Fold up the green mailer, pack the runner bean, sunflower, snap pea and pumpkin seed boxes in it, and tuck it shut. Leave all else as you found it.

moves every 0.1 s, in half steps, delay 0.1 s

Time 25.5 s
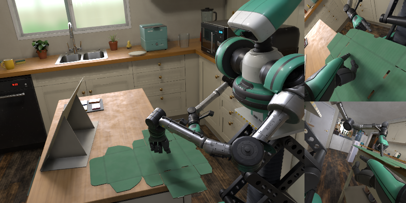C524 R547693528516581443468450420000t538583586i527640601m505540564r490538559l476537555e608633614 L499668473499596473496473404000t538417586i526355596m505459564r490462558l474464555e563627419

L503520494
L503518497494498500500
hold
L500514500
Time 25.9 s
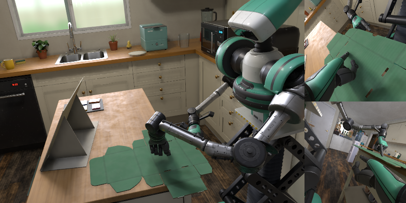C524 R548693528516581444469450419000t538583586i527640601m505540564r490538559l476537555e608633614 L499669472499597476496476403000t538417586i526353592m505459564r490462558l474464555e565628418

hold
hold
hold
R503500500 L506512500 B502500500
R507500501 L511512502 B504500500
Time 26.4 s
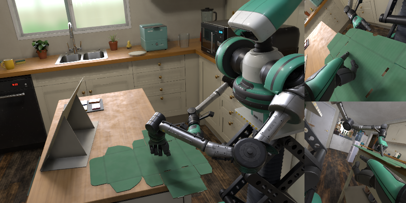C524 R548693528516581444469450419000t538583586i527641601m505540564r490538559l476537555e608633614 L499669472499597477496477403000t538417586i526353592m505459564r490462558l474464555e564628418

R513500504 L516514504 B507500500
R517500505 L520514502 B510500500
R521500504 L524514503e507500490 B513500500
R523500505 L526514505 B514500500
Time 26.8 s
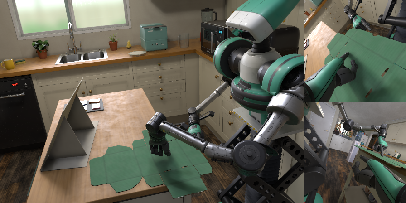C524 R548693528516581444469450419000t538583586i527641601m505540564r490538559l476537555e607631614 L499669472499597477496477403000t538417586i526353592m505459564r490462558l474464555e563629415

R524500506e514484508 L527514506 B514500500
R524500506 L527512506 B514500500
R524500506 L526512505 B513500500
R520500505 L523512505 B511500500
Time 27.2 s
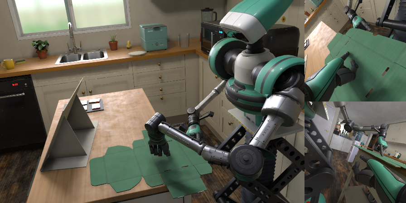C524 R547693528516581444469450419000t538583586i527641600m505540564r490538559l476537555e605628614 L498670472499597477496477403000t538417586i528353592m505459564r490462558l474464555e559630411

R516500504 L519512504 B509500500
R511500502 L513512501 B506500500
L508512500
hold
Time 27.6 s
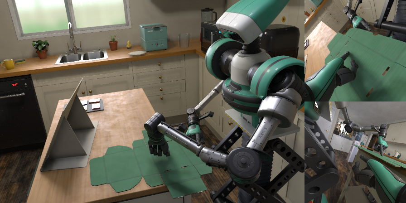C524 R547693528516581444469450419000t538583586i527641600m505540564r490538559l476537555e604626613 L498670472499597477496477403000t538417586i528352592m505459564r490462558l474464555e558631410

L503512500
hold
hold
L497500500500500500500
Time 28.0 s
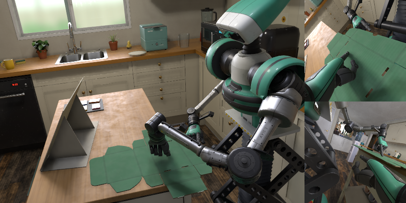C524 R547693528516581444469450419000t538583586i527641600m505540564r490538559l476537555e604627614 L499669472499597477496477403000t538417586i527352592m505459564r490462558l474464555e558631410

Re515510487
Re534522466
Re542530452
Re542532446
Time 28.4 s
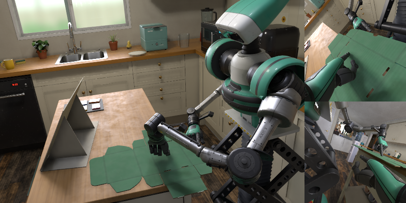C524 R547693528516581443469450419000t538583586i527641600m505540564r490538559l476537555e610630607 L498669472499598479495479402000t538417586i527355596m505459564r490462558l474464555e559631410

Re541532442
Re536532438
Re532530434
Re524522445
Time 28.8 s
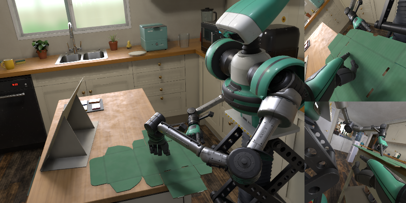C524 R547693528516581443469450419000t538583586i527641600m505540564r490538559l476537555e618637594 L498669472499598478496478402000t538417586i527355596m505459564r490462558l474464555e558631410

R500500500
hold
hold
R500500500
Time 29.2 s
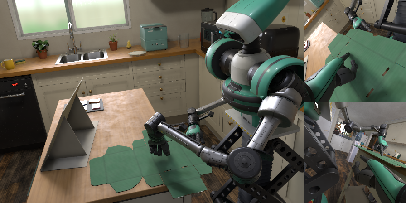C524 R547693528516581443469450419000t538583586i527641600m505540564r490538559l476537555e619639591 L498669472499598478496478403000t538417586i527355596m505459564r490462558l474464555e559630410

hold
L500510497
L500516494
L500520494
L501518496
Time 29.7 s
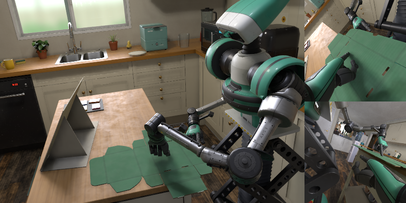C524 R547693528516581443469450419000t538583586i527641600m505540564r490538559l476537555e619638591 L498670472499598479496479402000t538417586i527353593m505459564r490462558l474464555e559631409

L500516497
hold
L501514499
hold
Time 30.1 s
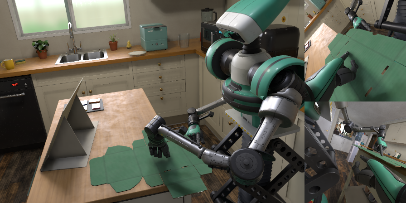C524 R547693528516581443469450419000t538583586i527641600m505540564r490538559l476537555e619639591 L498671472499598481496481402000t538417586i528352592m505459564r490462558l474464555e560631409

hold
R477500489497498500500 L500518497
R455498477496496499500 L500524494
R450492478494498500500
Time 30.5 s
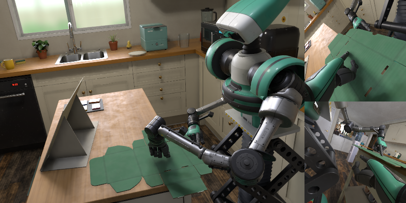C524 R544693526517580443470449420000t538583586i527641600m505540564r490538559l476537555e614642590 L498671471499598481496481402000t538417586i527351590m505459564r490462558l474464555e560631409

R461482483493500502500
R478470491493504502500 L501518499
R493460499494508500500
R494454500500510500500
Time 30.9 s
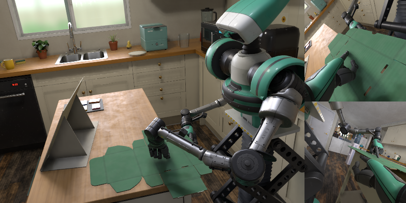C524 R538689523516578439469445422000t538583586i527641601m505540564r490538559l476537555e612644590 L498672471499598482495482402000t538417586i528350589m505459564r490462558l474464555e560632409

R490452496503512497500
R481454494504516496500
R477456489505518494500
R470460485507520493500
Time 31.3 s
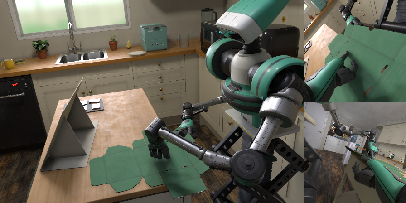C524 R536679522511579440461448424000t538583586i529637605m505540564r490538559l476537555e615641590 L498672471499598482496482402000t538417586i527350589m505459564r490462558l474464555e561632409

R464466486508520488500e493508496
R461470488516514483500e471514508
R462474494525508479500e447516524
R466478498531504482500
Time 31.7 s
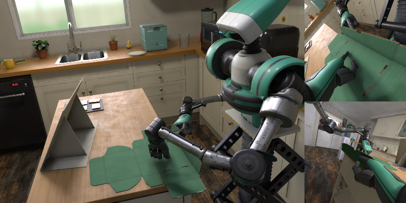C524 R529673520513584447449460424000t538583586i530637604m505540564r490538559l476537555e609643593 L498672471499598482496482402000t538417586i526350589m505459564r490462558l474464555e561632409

R469480501533502485500
R472484501534502488500
R473490502535502489500
R476496502536500490500
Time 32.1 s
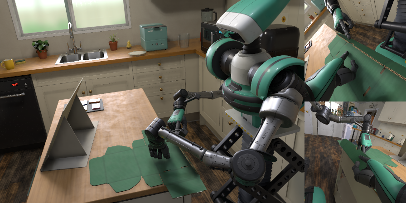C524 R524669521522592468446484418000t538583586i530639602m505540564r490538559l476537555e593646598 L498672471499598482496482402000t538417586i527350588m505459564r490462558l474464555e561632409

R476502502535500492500
R482504502522502494500
hold
hold
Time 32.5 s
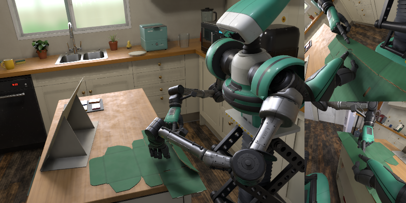C524 R522668522525596484446500416000t538583586i535641600m505540564r490538559l476537555e584646599 L498672471499598482496482402000t538417586i526350589m505459564r490462558l474464555e561632409

hold
hold
R492506500508500494500
R484488502505490489500
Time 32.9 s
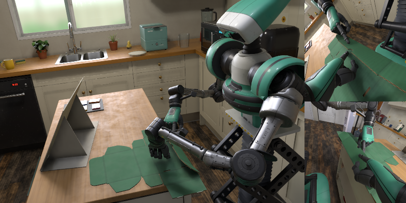C524 R521668522525596484447500415000t538583586i534641600m505540564r490538559l476537555e583646600 L498672471499598482496482402000t538417586i526350589m505459564r490462558l474464555e561632409

R473468505502480486500 L500514500
R462446511504480493500 L500500506
R454434514507486504500 L503484508
R448436506507498513500 L510476501492492500500
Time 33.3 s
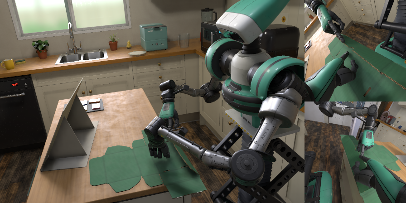C524 R514657524529595490459503409000t538583586i527641600m505540564r490538559l476537555e567645599 L498670472499598480496480402000t538417586i526354594m505459564r490462558l474464555e560631409

R443446493506510517500 L515476487496484502500
R441454481505518518500e447498478 L525488471503478503500
R444460478503518517500 L530502462509472503500
R466476484502512510500 L531514458511470502500
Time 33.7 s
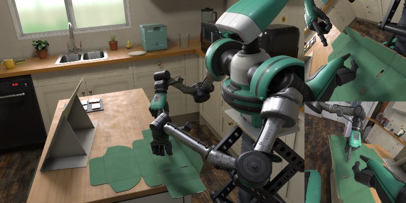C524 R501647521517598491450501413000t538583586i527641600m505540564r490538559l476537555e555644596 L503667467501599483512483402000t538417586i527358599m505459564r490462558l474464555e567632403

R487492496 L528518461511472502500
L520522472507482501500
L511524486503492500500
L503520494
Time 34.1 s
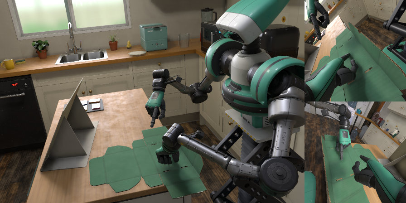C524 R500646521515598491448500414000t538583586i527641600m505540564r490538559l476537555e554644595 L508671461502599489526489404000t538417586i527356597m505459564r490462558l474464555e578632397

L501516496
L501514499
L501512499
L500510500496500499500
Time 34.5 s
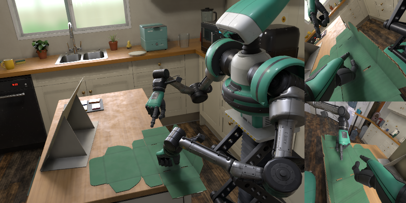C524 R500646521515599491448500414000t538583586i527641600m505540564r490538559l476537555e554644595 L508673460501600491526491404000t538417586i527354594m505459564r490462558l474464555e579632396

hold
hold
Rt499500499i500501499
Rt502494508i499496504m500499504r500500501
Rt502470530i497485513m500500523r500497514l500497505
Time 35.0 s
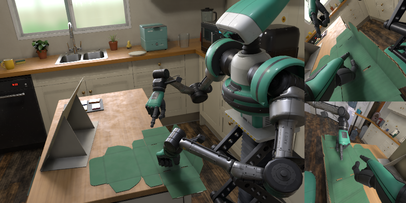C524 R500646521515599491448500414000t538583587i526641601m505540565r490538559l476537555e554644595 L508673461501600492526492404000t538417586i527354594m505459564r490462558l474464555e580632396

Rt492437540i496474520m499526552r499509545l500498527
Rt479418530i496472518m499559555r498546561l498522550
Rt476431511i497481511m499558538r498564549l495563544
Rt485459498i498488506m499539511r499555521l495568521
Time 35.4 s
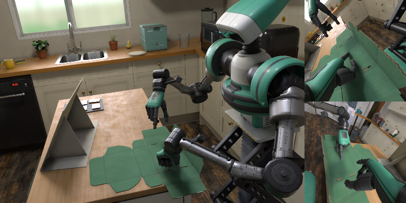C524 R500646521515598491448500414078t523505627i522611622m504586625r488572621l476556605e554644595 L508673461501600492526492404000t538417586i527354594m505459564r490462558l474464555e580632396

Rt492482496m500520500r500527501l497544500
Rm500511499r500515497l500517494
Rt505497499i500497501m500497499r499503499l500499501
Rt516498499i501495502m500485501r499486501l498488505
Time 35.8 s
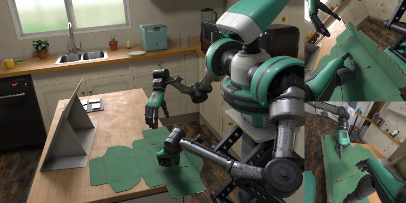C524 R500646521515598491448500414096t516488623i521606624m504604625r488603622l472601604e554644595 L508673461501600492526492404000t538417586i527354594m505459564r490462558l474464555e580632396

Ri501485504m499485501r497485502l496487506
Rt514499499i502485504m499486500r496485501l497487505
Rt513499498i503485503m499485498r498485500l498486503
Rt513500498i502485502m500486498r500485499l499486503
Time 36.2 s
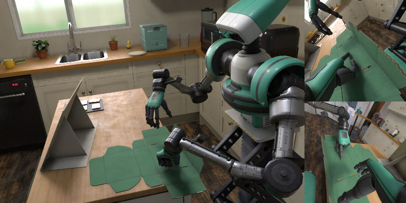C524 R500646521515599491448500414086t536486622i523590628m503584625r484584624l468584611e554644595 L508673461501600492526492404000t538417586i527354594m505459564r490462558l474464555e580632396

Rt515500497i500485501m501486497r502486498l499488502
Rt515501496i499485500m501486496r502486497l501490501
Rt516501495i499485499m501487495r502486496l500495500
Rt515501494i499485498m500487494r502487496l500499500
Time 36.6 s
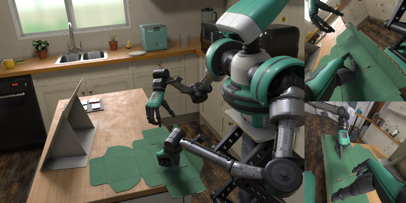C524 R500646521515598491448500414067t554487617i523571629m504566621r486565621l468570613e554644595 L508673461501600492526492404000t538417586i527354594m505459564r490462558l474464555e580632396

Rt513501495i498485498m500488494r502487495l500499500
Rt513501494i498487496m501489494r502488494l501498500
Rt512502494i499491497m501490495r501488493l501498500
R499500499t513503493i500496498m501491496r501489493
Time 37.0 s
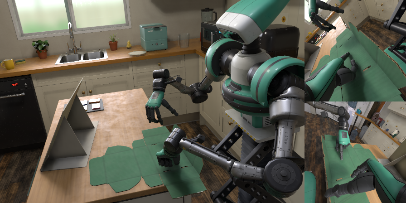C524 R500646521515599491448500414050t571488610i521554625m505552614r489549614l468569613e554644595 L508673461501600492526492404000t538417586i527354594m505459564r490462558l474464555e580632396

R477500478500506503500t513503492i500495497m500491496r501491495l501499499 L501506501
R445502448497516506500t512502492i499495497m500492496 L501502501
R426502430497520509500t511503491i499495497m500493496l501499499 L504502501
R421500426497522509500t511503491i499495497l501496499 L510504504
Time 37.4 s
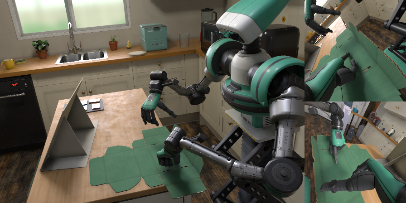C524 R490647512511599489441498419039t587491600i520548622m505541609r489540609l469568612e547644588 L508672461501600491526491404000t538417586i526355595m505459564r490462558l474464555e580632396

R421498426498522511500t510504492i500495497l502495499 L521506506
R424500426498522511500i500496497l502495499 L533506509
R426500427498522511500t508504492i500497497l502496499e465498429 L534506507
R423502427498522511500t510504489i500497497l501497499 L528506505
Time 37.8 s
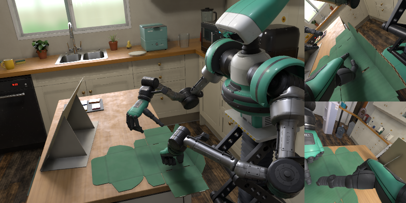C524 R473647496502599487429493430030t597496591i520543618m505539607r490540609l472562611e536643574 L513672462501600491527491404000t538417586i524355595m505459564r490462558l474464555e583632395

R419504432498522511500t509504490i500497497 L520492502494504497500
R413510438498522511500t508504490i500497497 L513476501491508497500
R411514446498520511500t508505489i500498497l500499499 L511470500487514496500
R408518452498520511500t508506488i499498497e463466460 L516478498484522496500
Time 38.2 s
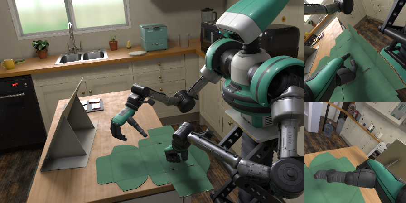C524 R454649483493599487420487442023t608501578i520539614m505539607r490540609l472560610e529639559 L516668462502599486521486403000t538417586i527358599m505459564r490462558l474464555e582630394

R405522458498520511500t506505490i499498497e455452475 L520486497484526496500
R404526465499518513500i499498496e453442477 L521488495484528496500
R403528469499518513500i499498496e462444462 L515492495487520496500
R403530472499518513500i500498496
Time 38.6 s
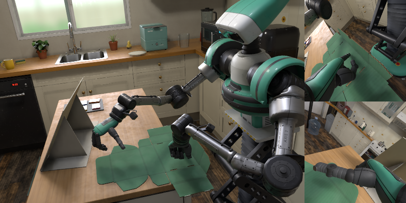C524 R433655476484598489414480453017t614506568i519537610m505539607r490540609l473560609e519628552 L520666461501597475504475403000t538417586i527358599m505459564r490462558l474464555e578629394

R423540477499514510500l501500500
R451552485499508507500l503501500
R476554494497504506500
R491548497l504501500
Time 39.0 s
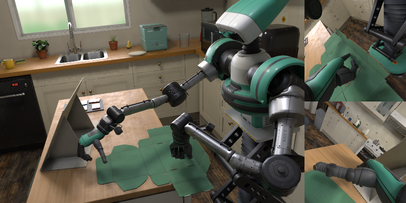C524 R420664472478597490412476459016t614507568i519536607m505539607r490540609l474560609e518622541 L520666460501597475503475403000t538417586i527358599m505459564r490462558l474464555e577629394

R499536501
R500524500
R500512500
hold
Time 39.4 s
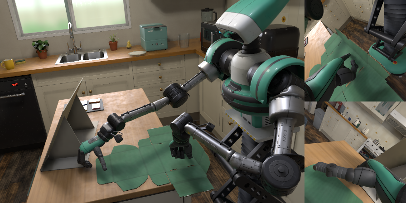C524 R420670472477597489412475460016t614506568i519536607m505539607r490540609l474561609e519623540 L520666460501597475503475403000t538417586i527358599m505459564r490462558l474464555e577629394

R501502501
hold
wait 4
L500500503
hold
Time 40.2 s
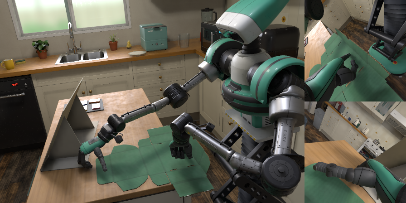C524 R420670472477597489412475460016t614507568i519536607m505539607r490540609l474561609e519623540 L520666460501597475503475403000t538417586i527358599m505459564r490462558l474464555e577629394

hold
R503498500500502503500 L501510499506502500500
R506498503 L500518494510502501500
R506500503 L500522492
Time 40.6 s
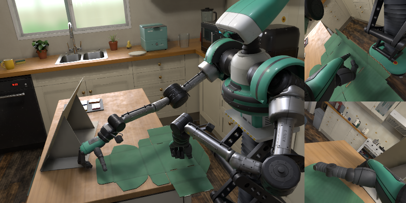C524 R421670472476596489412474460016t614507568i519536607m505539607r490540609l474561609e519624541 L520667461501597478502477403000t538417586i527358599m505459564r490462558l474464555e579629394

L500518492
L500514494500500500500
R503500500
R517500502500500497500 L501504499
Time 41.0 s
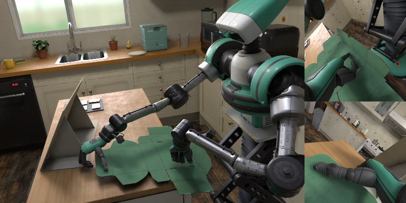C524 R421670473476596489412474460016t614507568i519536607m505539607r490540609l474561609e519625541 L520670460500598481502481402000t538417586i527355596m505459564r490462558l474464555e581629393

R531500508501500496500
R538500509501500496500
R536500509501500496500 L500500500
R523500505503500497500 L499488501
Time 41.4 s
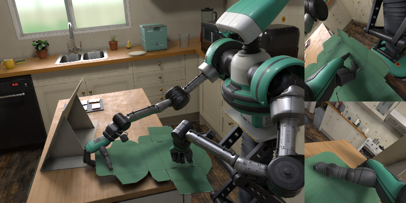C524 R428670474478597490411476460016t614507568i519536607m505539607r490540609l474561609e522630547 L520670460500598481502481402000t538417586i527356596m505459564r490462558l474464555e581629393

L497478503497498500500
L496478496497484500500
L498486487497470500500
L499490483497462500500
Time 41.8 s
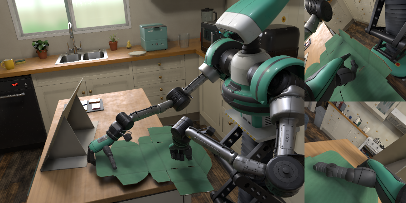C524 R430670474479597491411477460016t614507568i519536607m505539607r490540609l474561609e522631547 L520667459502598480510479403000t538417586i527358599m505459564r490462558l474464555e581628392

L501492482499462499500
L501494484499462499500
L502498486497462500500
L505504491497462500500
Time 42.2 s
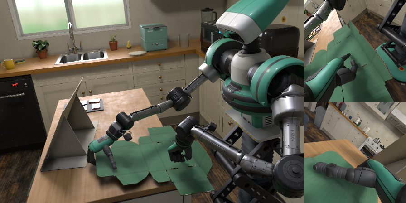C524 R430670474479597491411477460016t614507568i519536607m505539607r490540609l474561609e522631547 L520665456509598480537478410000t538417586i527358599m505459564r490462558l474464555e585627390

L508510497499462499500
L513518501497468497500
L516524498496476499500
Ri501499500 L513520498496486499500
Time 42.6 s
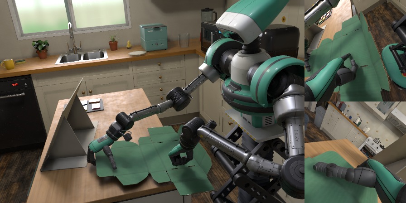C524 R430670474479597491411477460016t614507568i519536607m505539607r490540609l474561609e522631547 L522668455515597481558476422000t538417586i528357598m505459564r490462558l474464555e590627389

R500500500
Ri501499499
Ri500499499
Ri499499498
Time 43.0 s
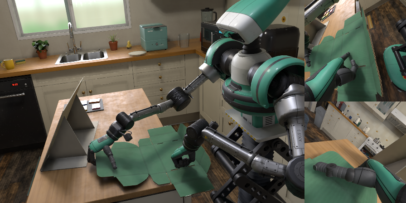C524 R430670474479597491411477460016t614507568i520535607m505539607r490540609l474561609e522631547 L523669455514597482562477425000t538417586i528355595m505459564r490462558l474464555e591627388

Ri499499499
Re490492510
Ri499500501e481480520
R500500500e478472523
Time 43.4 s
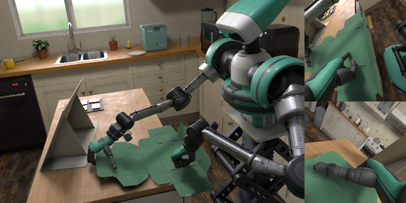C524 R430670474479597491411477460015t614507568i519535607m505539607r490540609l474561609e520629549 L523669455514597483562478425000t538417586i528355595m505459564r490462558l474464555e591627388

Ri500501502e477468522
Re477466519
R500500500i501500500e478466518
Ri501499498e479464513
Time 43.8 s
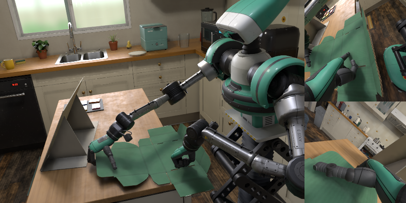C524 R430670474479597491411477460016t614507568i519536609m505539607r490540609l474561609e516622554 L523669455514597483562478425000t538417586i528355595m505459564r490462558l474464555e591627388

Ri501499497e482468510
Ri501499497
Ri500499497
Ri499499499
